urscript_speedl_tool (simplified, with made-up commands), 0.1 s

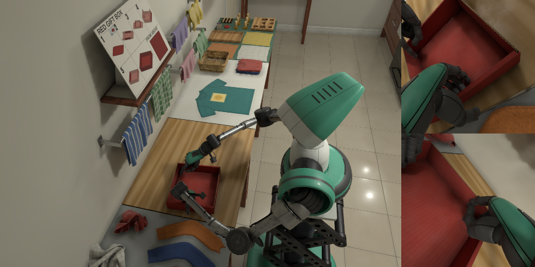R -116 1262 1060, -11 99 -1, -98 -11 -17, 0, tips 33 78 95, 29 110 122, 5 40 64, -10 38 59, -22 37 55. L -125 1271 830, -6 97 -25, -23 -26 -94, 48, tips 15 -19 124, 21 -90 126, 4 -74 125, -12 -74 122, -27 -77 109. Base. Camera 1303, -4 68 73, 100 6 0

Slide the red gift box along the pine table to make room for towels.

right: speedl(in_tool([0.002, 0.003, -0.052, -0.09, 0.00, 0.09]), a=5)
right: rq_move(255)
right: set_thumb([0.000, 0.000, 0.000])
right: set_index([0.000, 0.000, 0.000])
right: set_middle([0.000, 0.000, 0.000])
right: set_ring([0.000, 0.000, 0.000])
right: set_little([0.000, 0.000, 0.000])
left: speedl(in_tool([-0.005, 0.015, -0.059, 0.21, 0.00, -0.15]), a=5)
left: rq_move(137)
left: set_thumb([0.000, 0.000, 0.000])
left: set_index([0.001, 0.051, -0.001])
left: set_middle([0.000, 0.000, 0.000])
left: set_ring([0.000, 0.000, 0.000])
left: set_little([0.000, 0.000, 0.000])
set_base([0.000, 0.000, 0.00])
